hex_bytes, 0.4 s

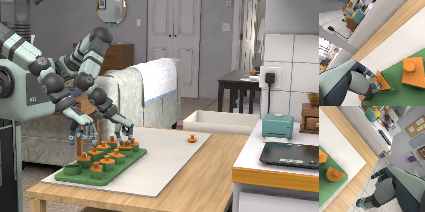R -227 387 1440, 0 100 0, 95 0 -33, 42, tips 12 2 105, 12 76 106, 6 36 62, -8 34 55. L -120 468 1757, 4 100 2, -99 4 -10, 4, tips 14 -26 104, 14 -47 105, 6 -38 52, -9 -36 47. Base. Camera 1305, 0 18 98, 100 -2 0

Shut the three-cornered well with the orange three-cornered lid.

8008008008008008007BA80080080080080080080080080080080080080480386C800800800FFF800800800800800800800800800800800800800800800
